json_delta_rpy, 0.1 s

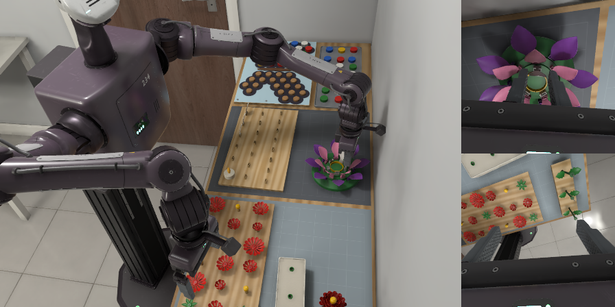R 441 -309 378, 0 0 -100, 0 -100 0, 110. L 607 333 88, 3 0 -100, 0 -100 0, 29. Base. Camera 756 -654 1191, -35 59 -73, 91 40 -11

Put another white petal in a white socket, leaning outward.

{"left": {"position": {"x": -9.5, "y": 1.0, "z": 5.1}, "rotation": {"roll": 0.0, "pitch": 0.0, "yaw": 0.2}}}
